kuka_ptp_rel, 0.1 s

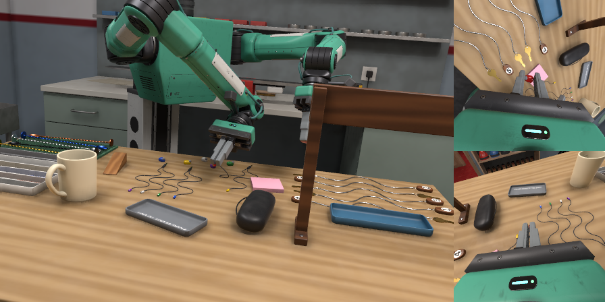R joints 107 21 -134 110 65 -105 -27, 577 -276 918, 34 -81 -48, -91 -41 4, 4. L joints 97 13 -99 78 -85 59 66, 694 -76 976, 22 -36 -91, -2 -93 37, 20. Torso joints 604. Camera 1271 -920 1210, -69 67 -27, 68 73 7

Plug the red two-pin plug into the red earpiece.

R: PTP_REL {A1 0.80, A2 -0.78, A3 -1.04, A4 2.18, A5 -1.80, A6 0.24, A7 -0.51}
R: GRIP(0.1)
L: PTP_REL {A1 0.08, A2 -0.83, A3 -0.15, A4 0.26, A5 -0.41, A6 -0.18, A7 1.23}
L: GRIP(0.0)
